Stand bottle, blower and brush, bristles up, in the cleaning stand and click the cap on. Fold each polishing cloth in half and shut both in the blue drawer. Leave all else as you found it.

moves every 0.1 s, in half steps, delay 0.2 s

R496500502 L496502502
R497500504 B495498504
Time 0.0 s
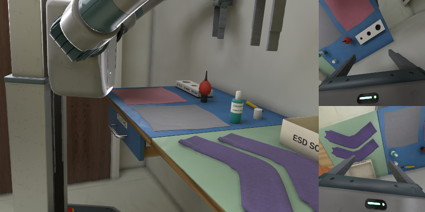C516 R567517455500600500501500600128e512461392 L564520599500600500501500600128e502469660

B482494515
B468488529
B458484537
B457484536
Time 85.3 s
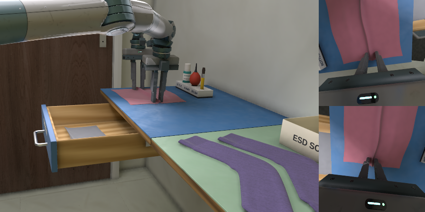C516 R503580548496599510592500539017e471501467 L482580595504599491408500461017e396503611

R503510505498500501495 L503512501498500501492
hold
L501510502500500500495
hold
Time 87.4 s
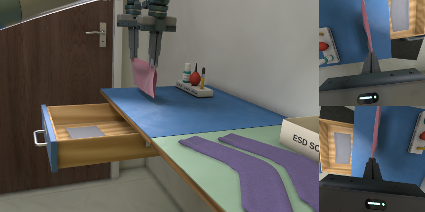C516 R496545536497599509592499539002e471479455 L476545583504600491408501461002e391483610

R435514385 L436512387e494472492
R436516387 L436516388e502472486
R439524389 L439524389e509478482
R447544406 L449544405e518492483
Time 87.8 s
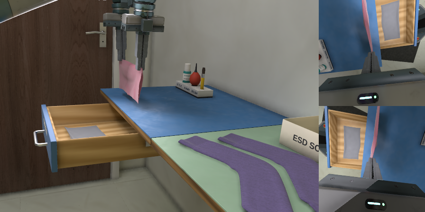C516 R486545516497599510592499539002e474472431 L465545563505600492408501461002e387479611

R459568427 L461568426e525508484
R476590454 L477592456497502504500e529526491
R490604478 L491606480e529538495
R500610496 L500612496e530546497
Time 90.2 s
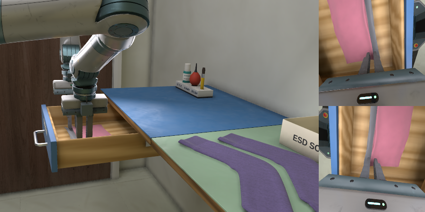C516 R447605486496599510592500538013e483497415 L427605533504599491408500462013e395504613

hold
R501502502
hold
hold
hold
R500502500
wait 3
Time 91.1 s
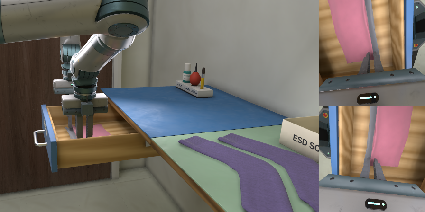C516 R447605486496599510592500538013e483497415 L427605534504600491408500462013e395504613

R482502495 L485504496
R468496489 L469498490
R466470489e494474483 L466474489
R480436494e487446473 L477442493
R499402503e478420464 L496408500
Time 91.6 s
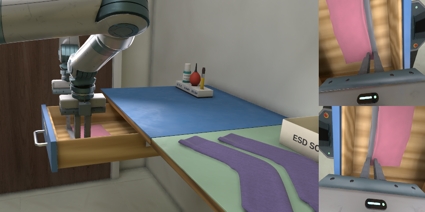C516 R445605484496599509592500538013e483497415 L425605533504600491408500462013e395504613

R514382507e473412451 L511388506
R526372512e468412446 L524376509
R533372513e467420445 L527380505500500500514
R534388511e470438446 L511404477503500501500
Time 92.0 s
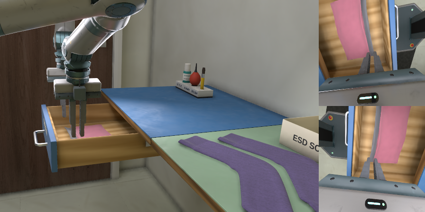C516 R443590484496599510592500538013e480486412 L423592532504599491408500462013e391495614

R537408504e474456446 L489436443504500500500
R537438494e481476445 L467478412508500498500
R542460482498500501532e485490441 L453510396510500498500
R564470468497500499500e485500430 L444528391510500498500
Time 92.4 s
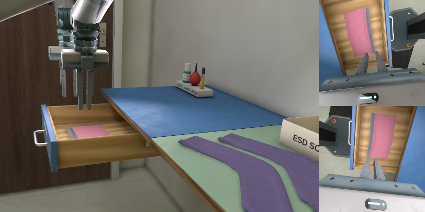C516 R448572485496599510592500538013e475474405 L425575530504600492408501462027e390482610

R590472451494500496500e484506419 L442534390508500498500
R609472440491500495500e482508415 L442536390507500497500
R617474434489500496500e482512420 L443534394507498497500
R621474432489498496500e482512429 L453530409505498497500
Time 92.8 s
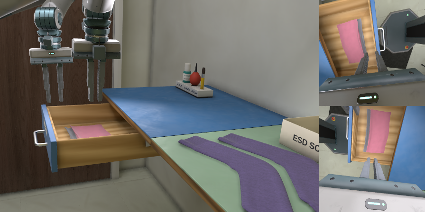C516 R459563480497600508592500538013e473473396 L417576510506600498408505462027e407477591

R617474434489500496500e484512437 L463524431504500498500
R600478444491500495500e486510447 L479516459
R580484458e489510457 L490508483500500500500
R548492475
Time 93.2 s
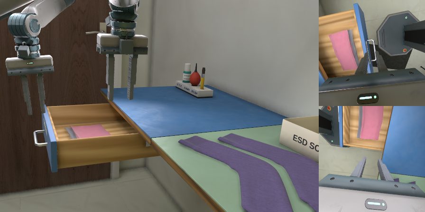C516 R479558468498600503592501539045e471474387 L408581493508600503408509461027e421476567

R524498491496500497500
hold
hold
hold
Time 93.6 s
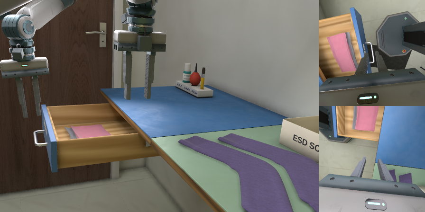C516 R489556462499600501592500539045e470475384 L407581490508600503408509462027e423476563

hold
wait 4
L504520503
L506540504
L506564504501500497500
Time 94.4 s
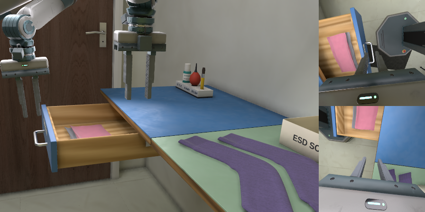C516 R489556462500600500592500538045e470475384 L407581490508600503408509462027e423476563

L508578503e533556458
L506588504e533564453
L509588505501500497500
L507578506501500497500
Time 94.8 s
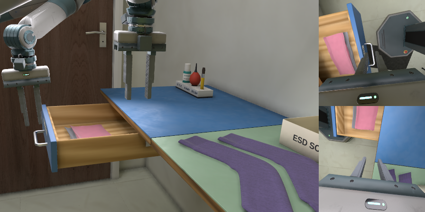C516 R489556462500600500592500538045e470475384 L407590491509600504408510462027e426484561

L506562504
L504538503501500497500
hold
hold
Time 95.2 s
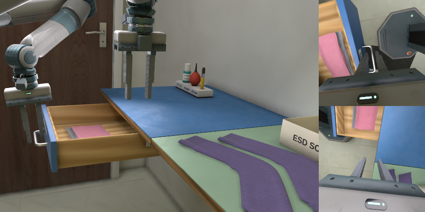C516 R489556462500600500592500538045e470475384 L409604491510599504408511462027e430495558

L502504504500500500473
hold
hold
hold
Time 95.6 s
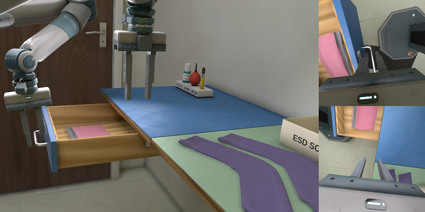C516 R489556462500600500592500538045e470475384 L409606491511599505408512462025e431497557

hold
hold
L521502512501502497500
L545502521502502495500
L578502534504502489500e492476506
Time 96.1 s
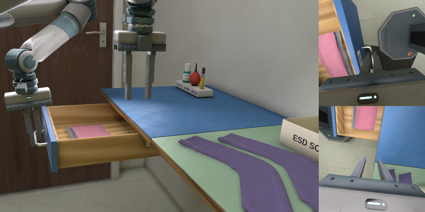C516 R489556462500600500592500538045e470475384 L409606491511599505409512461010e431497558

L600502544506502484500e491470513
L616502549507502481500e490472511
L620502552507502481500e489478514
L621502551507502481500e492482511
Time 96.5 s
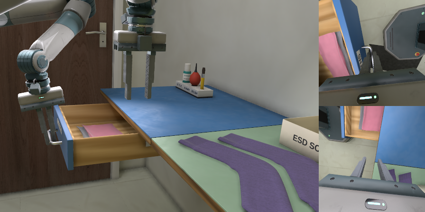C516 R489556462500600500592500538045e470475384 L421606496516598507409518461010e429494562

L621502551507502481500e494486505
L621502549507502481500e496490502
L618502548507502481500e498494501
L605502544505502487500e499496498
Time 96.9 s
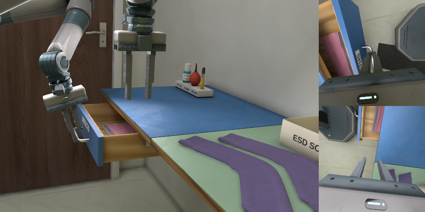C516 R489555462500600500592500538045e470475384 L442606505526596511412528462010e426491567

L588502536
L566502527
L547502520
L533502513
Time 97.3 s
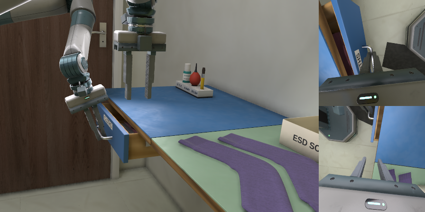C516 R489556462500600500592500539045e470475384 L459605512532594514414534463010e425490570

L525502510
L517502508
L513502505
L511502506
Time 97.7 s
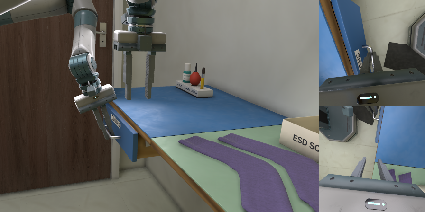C516 R489556462500600500592500538045e470475384 L464605515532594514414535463010e424491572

L511502504
L509502505
L508502503
L507502501
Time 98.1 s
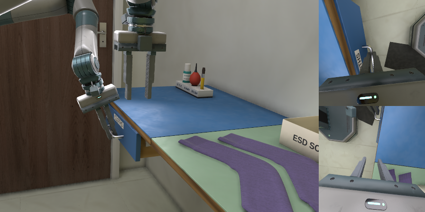C516 R489556462500600500592500538045e470475384 L467605516532594514414535463010e424491572

L505502502
L503502501
L502502499
L504502500
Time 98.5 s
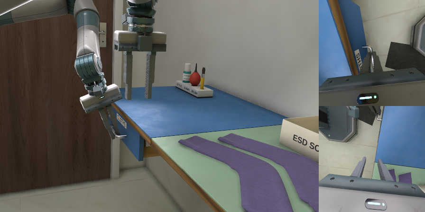C516 R489556462500600500592500538045e470475384 L469605516533593514414536463010e424491572

L505502502e506496484
L505502502e505490482
Le505490482
hold
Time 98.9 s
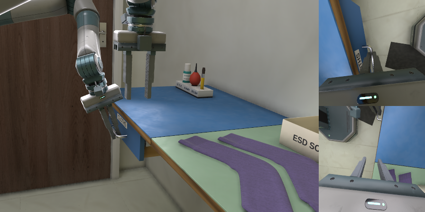C516 R489555462500600500592500538045e470475384 L469605517532594514414535463010e424492572

hold
L501504502500500500500
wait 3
L504502503499502498516
L505502502501504497500
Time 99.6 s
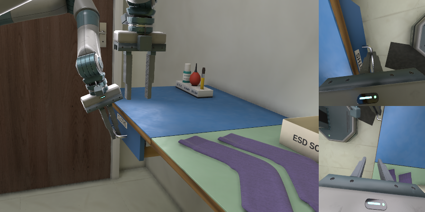C516 R489556462500600500592500538045e470475384 L469605517532594514414535463010e424491572

hold
hold
hold
L498500501
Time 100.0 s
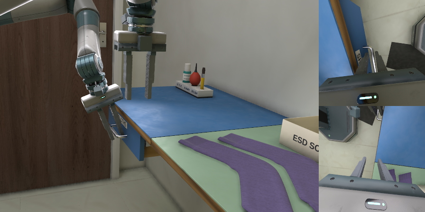C516 R489556462500600500592500538045e470475384 L470605517534593514414536465026e424491572

L493486499498500501500
L487464495
L477436493499498503500
L469412490501498502540e482424484
L463398487501500502540e474412483
